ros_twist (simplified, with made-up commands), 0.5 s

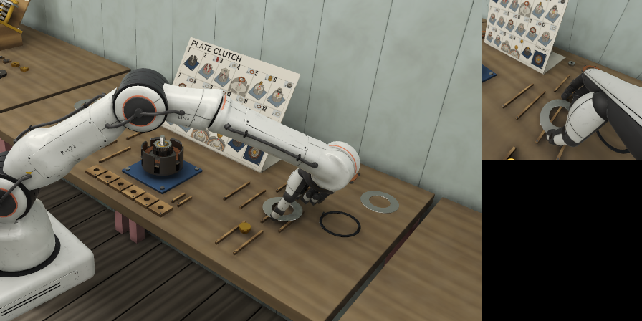R 620 -304 28, -16 41 -90, 93 36 0, 59, tips 21 12 177, 21 121 178, 9 62 106, -14 57 94, -31 56 85. Base. Camera -289 -957 802, 64 57 -51, 70 -71 7

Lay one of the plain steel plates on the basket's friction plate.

twist: {linear: {x: 0.000, y: 0.000, z: -0.002}, angular: {x: 0.00, y: 0.00, z: 0.00}}
gripper: {position: 0.033}
thumb: {thumb_x: 0.001, thumb_y: 0.025, thumb_z: 0.000}
index: {index_x: 0.000, index_y: -0.025, index_z: 0.000}
middle: {middle_x: 0.000, middle_y: 0.000, middle_z: 0.000}
ring: {ring_x: 0.000, ring_y: 0.000, ring_z: 0.000}
little: {little_x: 0.000, little_y: 0.000, little_z: 0.000}
cmd_vel: {linear: {x: 0.000, y: 0.000}, angular: {z: 0.000}}
